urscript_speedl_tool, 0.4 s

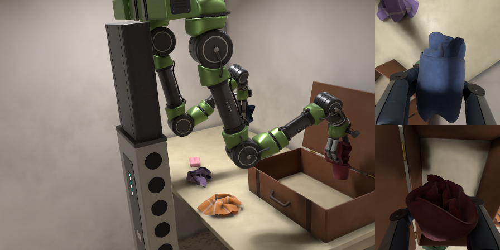R 520 611 1312, 0 100 0, -84 0 -54, 14, tips 0 -16 144, 12 15 146, -12 16 146. L 227 553 1749, 0 100 0, 38 0 92, 16, tips 0 16 145, 12 -17 146, -12 -16 146. Base. Camera 815, -3 31 95, 100 9 0

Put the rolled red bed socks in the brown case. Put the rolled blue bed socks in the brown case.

speedl(in_tool([0.029, -0.005, 0.109, -0.01, -0.01, 0.07]), a=5) # right
rq_move(254) # right
set_thumb([0.000, 0.000, 0.000]) # right
set_index([0.000, 0.000, 0.000]) # right
set_middle([0.000, 0.000, 0.000]) # right
speedl(in_tool([0.000, 0.000, 0.000, 0.00, 0.00, 0.00]), a=5) # left
rq_move(252) # left
set_thumb([0.000, 0.000, 0.000]) # left
set_index([0.000, 0.000, 0.000]) # left
set_middle([0.000, 0.000, 0.000]) # left
set_base([0.000, 0.000, 0.000])
